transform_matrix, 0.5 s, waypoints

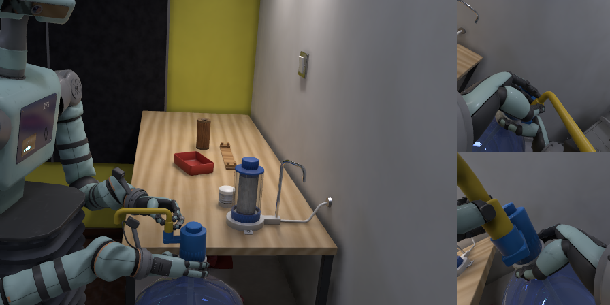R 496 -106 55, 37 85 -37, 91 -41 -3, 58, tips 13 6 105, 20 77 106, 5 78 106. L 443 -111 153, 37 -93 -9, -93 -37 -1, 10, tips 13 -28 103, 19 -50 104, 0 -52 105. Base. Camera 619 -1088 640, -5 95 -31, 99 8 7
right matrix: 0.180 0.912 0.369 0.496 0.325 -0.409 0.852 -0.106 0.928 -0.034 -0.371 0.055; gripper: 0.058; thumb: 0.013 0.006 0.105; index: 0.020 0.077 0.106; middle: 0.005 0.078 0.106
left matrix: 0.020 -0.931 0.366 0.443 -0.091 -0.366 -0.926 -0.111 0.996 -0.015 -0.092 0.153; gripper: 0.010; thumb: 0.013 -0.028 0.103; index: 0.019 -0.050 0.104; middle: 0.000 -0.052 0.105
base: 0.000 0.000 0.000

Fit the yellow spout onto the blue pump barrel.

right matrix: 0.159 0.913 0.376 0.498 0.314 -0.408 0.857 -0.107 0.936 -0.018 -0.352 0.055; gripper: 0.044; thumb: 0.017 0.053 0.089; index: 0.017 0.053 0.105; middle: 0.004 0.054 0.102
left matrix: 0.040 -0.930 0.366 0.444 -0.098 -0.368 -0.925 -0.110 0.994 0.001 -0.106 0.152; gripper: 0.000; thumb: 0.019 -0.065 0.080; index: 0.016 -0.025 0.090; middle: 0.004 -0.035 0.097
